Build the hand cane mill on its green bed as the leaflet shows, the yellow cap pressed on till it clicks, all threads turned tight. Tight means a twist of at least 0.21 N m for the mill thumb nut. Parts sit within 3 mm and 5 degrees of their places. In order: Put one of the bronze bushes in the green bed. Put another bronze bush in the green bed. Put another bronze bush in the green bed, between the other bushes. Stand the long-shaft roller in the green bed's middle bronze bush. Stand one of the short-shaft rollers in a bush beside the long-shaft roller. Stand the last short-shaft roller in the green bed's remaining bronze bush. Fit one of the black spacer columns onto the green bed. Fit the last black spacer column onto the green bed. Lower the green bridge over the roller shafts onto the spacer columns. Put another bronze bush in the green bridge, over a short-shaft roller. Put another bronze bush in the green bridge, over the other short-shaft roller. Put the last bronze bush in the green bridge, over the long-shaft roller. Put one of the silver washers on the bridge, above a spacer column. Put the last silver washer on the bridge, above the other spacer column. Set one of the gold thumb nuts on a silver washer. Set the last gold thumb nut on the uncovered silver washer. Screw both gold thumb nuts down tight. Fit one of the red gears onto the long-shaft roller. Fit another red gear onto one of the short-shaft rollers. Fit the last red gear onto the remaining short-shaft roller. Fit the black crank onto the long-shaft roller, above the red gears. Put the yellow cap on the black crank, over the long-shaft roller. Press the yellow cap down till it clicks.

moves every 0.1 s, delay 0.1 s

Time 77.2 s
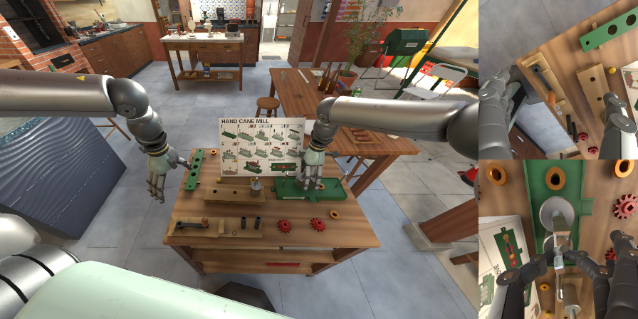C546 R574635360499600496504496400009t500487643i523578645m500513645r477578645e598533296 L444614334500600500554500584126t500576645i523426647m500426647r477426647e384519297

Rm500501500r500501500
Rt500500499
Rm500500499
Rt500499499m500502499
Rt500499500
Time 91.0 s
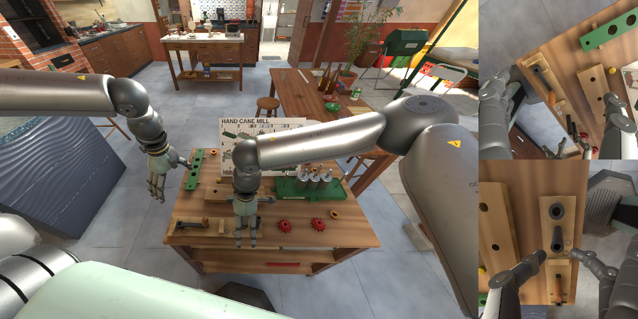C546 R507639314500600501506501400033t500474645i523599632m500525647r477601631e574538305 L444614334500600500554500584126t500576645i523426647m500426647r477426647e385518298

hold
R500502499
R501513500
R502525501499501500500e496515503
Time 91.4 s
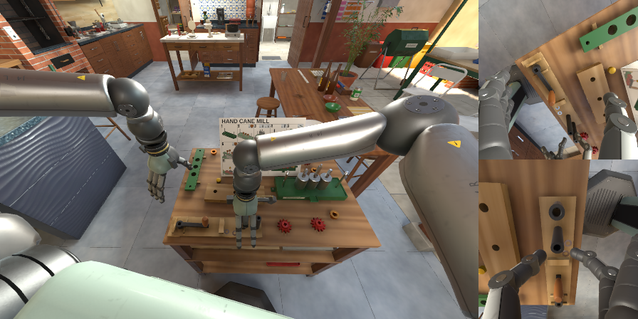C546 R507640314500600501506501400033t500474645i523599632m500525647r477602629e574539306 L444614334500600500554500584126t500576645i523426647m500426647r477426647e385518298

R502526500e495514503
R501520499e496512502
R500511499
hold
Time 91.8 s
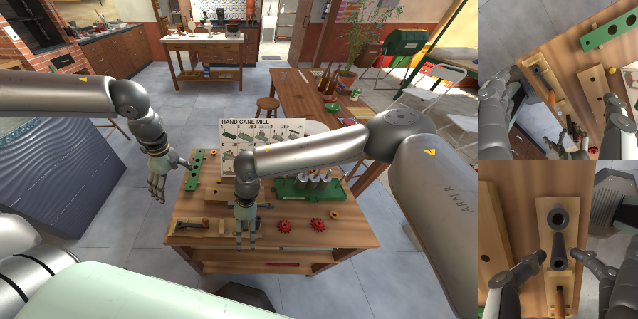C546 R508651314500600499505499400033t500474645i523599632m500525647r477603629e572545306 L444615334500600500554500584126t500576645i523426647m500426647r477426647e385519298

hold
Rt500502500m500498500
Rt500505500m500494500
Rt500509500m500491500
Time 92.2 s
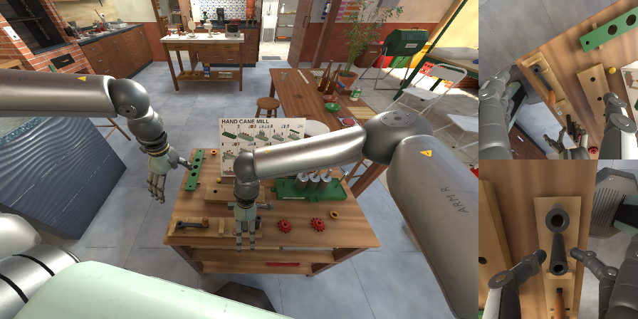C546 R508651314500600500505500400031t500475645i523599632m500524647r477603629e572545306 L444614334500600500554500584126t500576645i523426647m500426647r477426647e385519298

Rt500511500m500489500
Rt500504499m500494498r500499501
Rt500508497i500500499m500486494r500495504
Rt500514494i500497502m500478489r500494505
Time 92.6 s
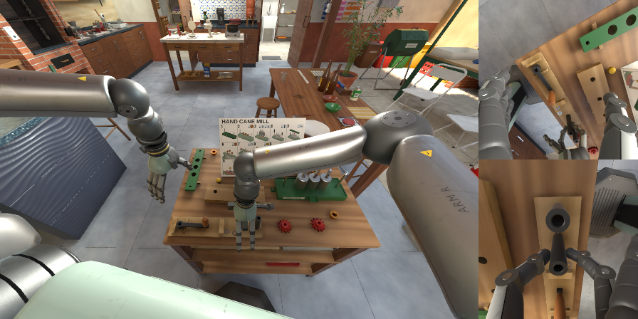C546 R508651314500600500505500400018t500481645i523599632m500517647r477602629e572545306 L444614334500600500554500584126t500576645i523426647m500426647r477426647e385519298

Rt500515493i500495504m500477489r500494505
Rt500516493i500495504m500478490r500494505
Ri500497502r500494505
Rt500515494i500498501r500493505
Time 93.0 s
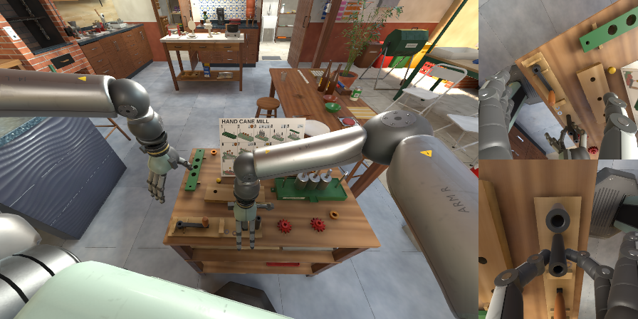C546 R508651314500600500505500400015t500483644i523591638m500515646r477595636e572545306 L444614334500600500554500584126t500576645i523426647m500426647r477426647e385519298

Ri500498501r500493504
Ri500496502r500494504
R501497499i500495503r500494504
R502484500i500495503r500494503
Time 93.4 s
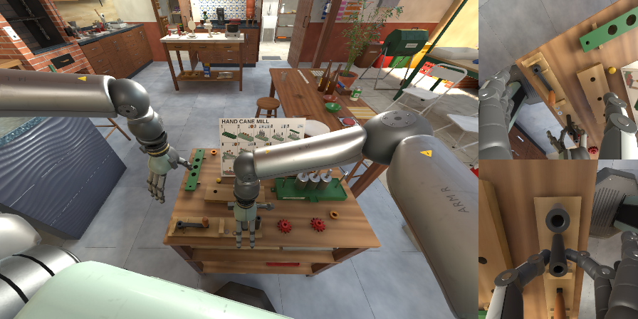C546 R508651314500600500505500400015t500482644i523587641m500515646r477587641e572545306 L444614334500600500554500584126t500576645i523426647m500426647r477426647e385519298

R505470502i500495503r500497501
R516466513
R527469524r500497501
R533471530500501500500
